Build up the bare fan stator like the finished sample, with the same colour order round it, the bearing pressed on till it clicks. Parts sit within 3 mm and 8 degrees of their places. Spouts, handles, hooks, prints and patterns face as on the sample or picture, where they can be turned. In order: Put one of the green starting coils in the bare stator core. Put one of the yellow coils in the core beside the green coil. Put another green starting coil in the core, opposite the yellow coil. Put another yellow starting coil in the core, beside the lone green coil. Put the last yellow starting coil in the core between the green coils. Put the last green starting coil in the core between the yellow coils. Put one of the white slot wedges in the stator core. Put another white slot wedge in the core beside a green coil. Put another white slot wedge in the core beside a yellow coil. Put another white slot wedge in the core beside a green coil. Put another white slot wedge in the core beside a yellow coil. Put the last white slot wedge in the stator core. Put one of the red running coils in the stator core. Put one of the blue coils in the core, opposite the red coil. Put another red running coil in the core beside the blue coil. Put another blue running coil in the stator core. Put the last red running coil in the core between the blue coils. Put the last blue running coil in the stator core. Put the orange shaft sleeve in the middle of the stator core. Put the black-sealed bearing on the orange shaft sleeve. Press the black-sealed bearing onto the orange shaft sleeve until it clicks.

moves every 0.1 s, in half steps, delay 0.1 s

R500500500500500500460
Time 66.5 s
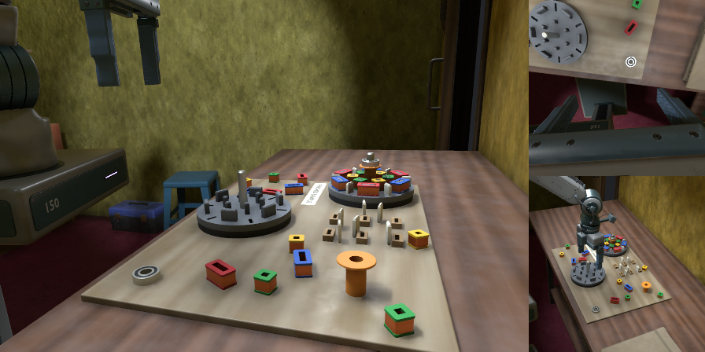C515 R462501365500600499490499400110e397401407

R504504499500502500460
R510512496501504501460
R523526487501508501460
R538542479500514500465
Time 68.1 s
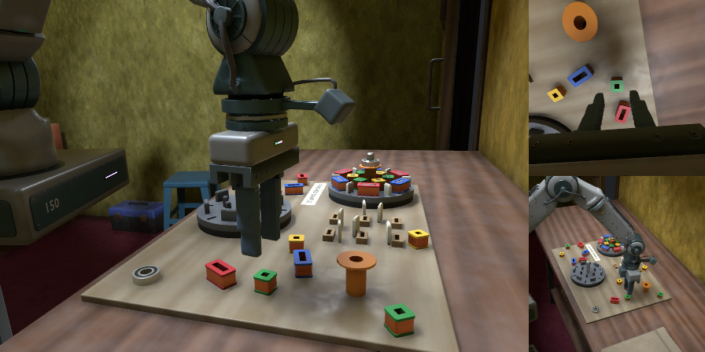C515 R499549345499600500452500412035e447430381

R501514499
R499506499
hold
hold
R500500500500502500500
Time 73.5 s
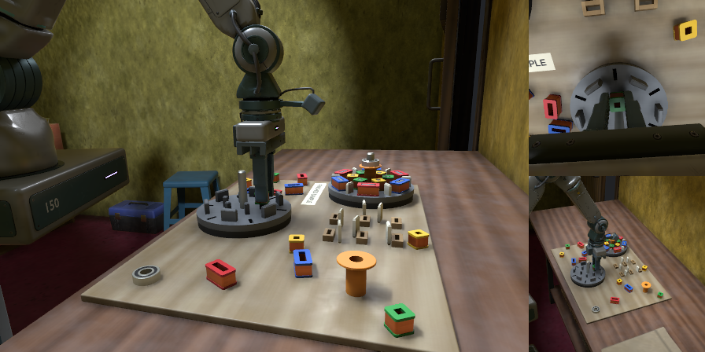C515 R500550399500600500469500405020e447422407

R500516500
R500514500
R500512500
hold
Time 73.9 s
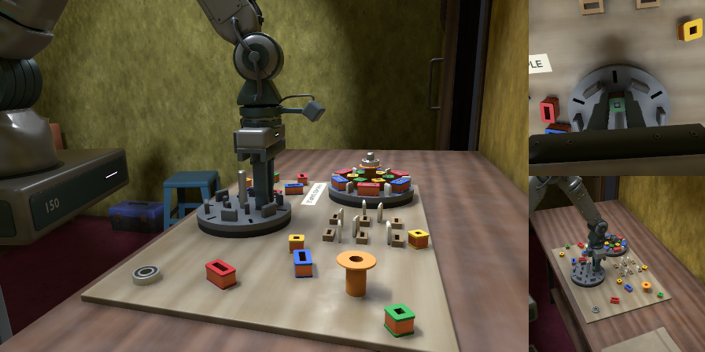C515 R500552399500600500469500405020e448423407

hold
R500500500
hold
hold
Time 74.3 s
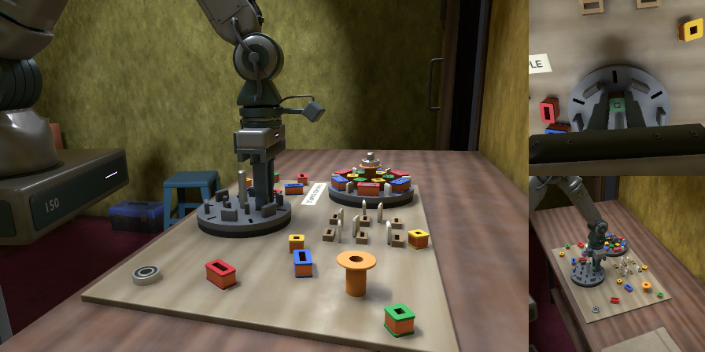C515 R500552399500600500469500405020e448423407

hold
R501500499500500500510
R501500499500500500504
hold
R500500500
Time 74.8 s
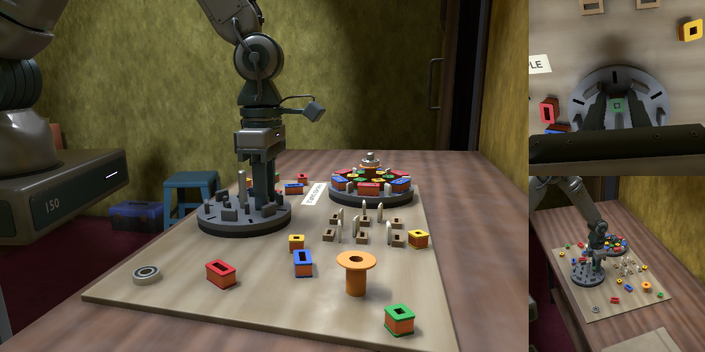C515 R500553399500600500469500405024e448424407

hold
R499496501
R499488501
R501468499500506500500
R504446496500514500500
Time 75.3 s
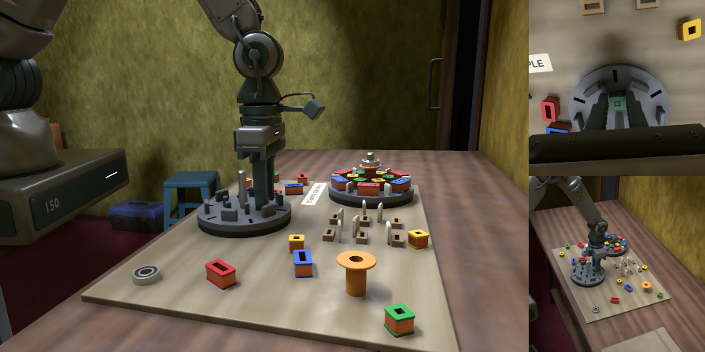C515 R500550399500600500468500405024e446422408

R516432491500524500500
R532430482500530500511
R554446470500536500500
R573464458500538500500
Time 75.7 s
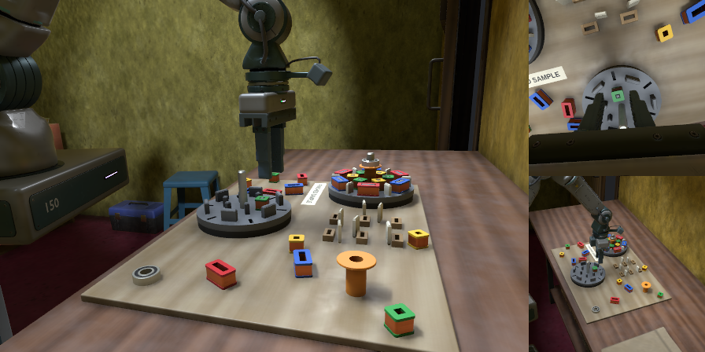C515 R506536395500600500449500414035e442419409

R585484453500538500500
R592496447500538500500
R595506447500538500500
R593512445500538500500
